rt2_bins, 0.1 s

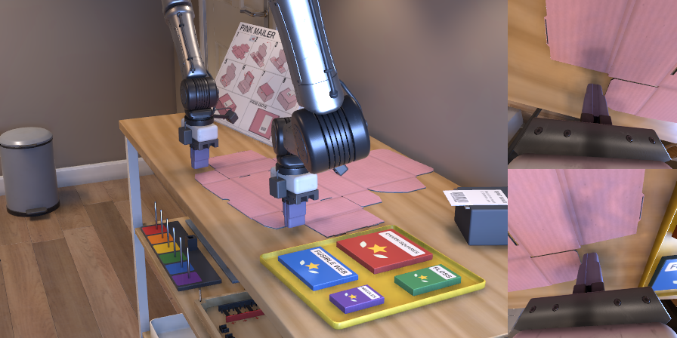R 186 -35 22, 1 -5 -100, 17 -98 5, 0. L 116 369 22, -1 5 -100, 17 -98 -5, 0. Base. Camera -397 -1339 645, 34 88 -34, 93 -36 -1

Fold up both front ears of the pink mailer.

0 128 128 125 128 128 129 255 128 128 126 128 128 128 254 128 128 128
